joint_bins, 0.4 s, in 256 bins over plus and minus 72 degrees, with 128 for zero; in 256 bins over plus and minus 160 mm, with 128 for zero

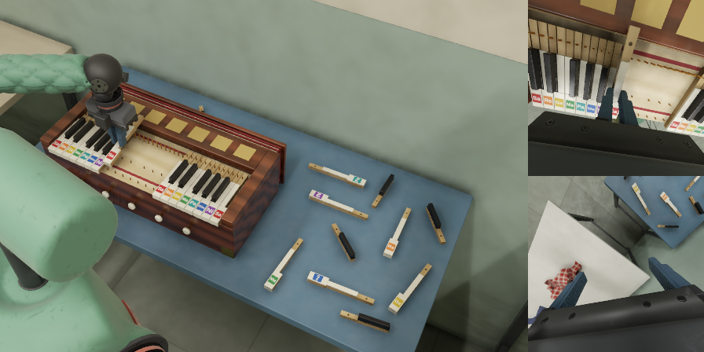R joints 119 57 -105 87 -75 100 -130, 809 -461 437, 0 0 -100, 35 94 0, 110. L joints 114 96 -115 140 87 -91 -117, 445 463 174, 0 0 -100, 33 -95 0, 11. Torso joints 571. Camera -18 -520 1243, 46 46 -76, 72 -69 1

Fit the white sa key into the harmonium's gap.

128 128 128 128 128 128 128 255 128 128 129 127 135 124 128 0 128
